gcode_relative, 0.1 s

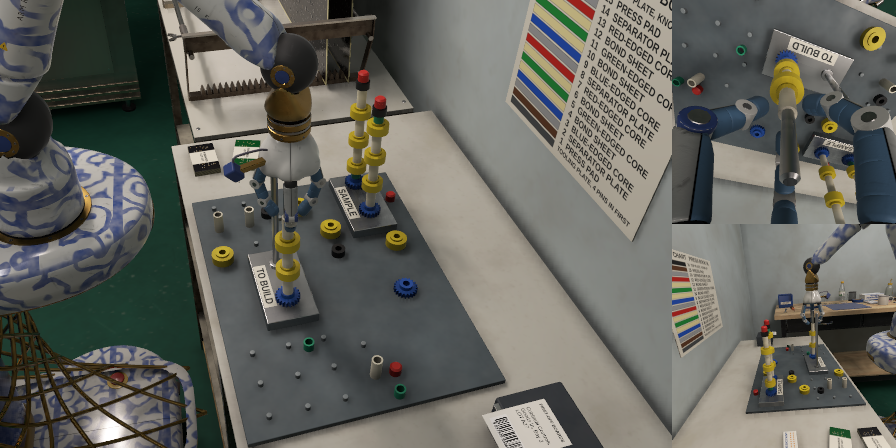R 442 -133 233, 0 0 -100, 12 99 0, 33, tips 0 -23 146, 23 13 146, -20 12 147. Base. Camera 313 -898 913, 19 72 -67, 97 -22 4

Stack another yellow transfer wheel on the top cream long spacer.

G91 G1 X6.5 Y3.5 Z5.1 A0.0 B0.0 C0.7 S62.9
M100 (thumb) 0.0 -3.4 0.0
M100 (index) 2.5 1.4 0.0
M100 (middle) -2.8 1.2 -0.1
